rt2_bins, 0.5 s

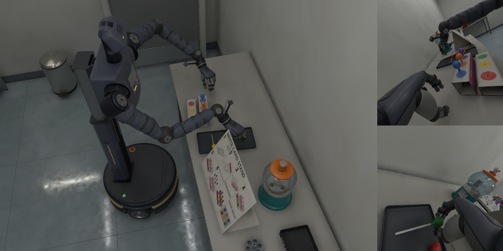R 684 -122 831, 19 -6 -98, 82 -55 19, 20, tips 15 31 124, 24 65 125, 6 66 125, -10 41 57, -22 40 52. L 500 272 833, 11 -38 -92, -58 72 -37, 42, tips 15 -18 124, 23 -76 125, 7 -75 125, -10 -40 66, -21 -39 59. Base. Camera 539 -1342 2453, -7 63 -78, 100 4 -6

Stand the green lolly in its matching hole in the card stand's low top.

0 86 149 174 84 134 160 242 128 128 128 128 128 128 128 128 128 128 130 127 128 128 128 128 128 128 128 128 128 143 128 128 128 128 128 128 128 128 128 128 128 128 128 128 128 128 128 128
